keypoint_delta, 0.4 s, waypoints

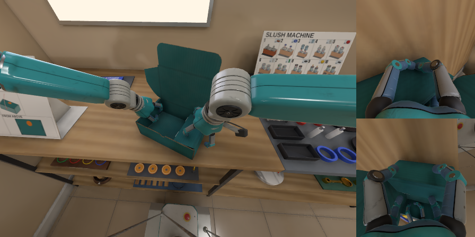R 79 337 241, -6 95 32, -95 4 -30, 90, tips 0 -52 123, 51 0 123, 0 52 123, -52 0 123. L -104 394 377, 34 82 46, -32 -36 88, 12, tips 0 7 118, 8 0 119, 0 -18 118, -20 0 120. Base. Head 4 49. Camera 1221, 0 76 65, 100 0 0

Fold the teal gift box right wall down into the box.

R498505501500497499509501504t500505500i495500500m500498501r505500500 L499508498507500493500493513t500490494i492500496m500519488r502500499 B500500500 E501499
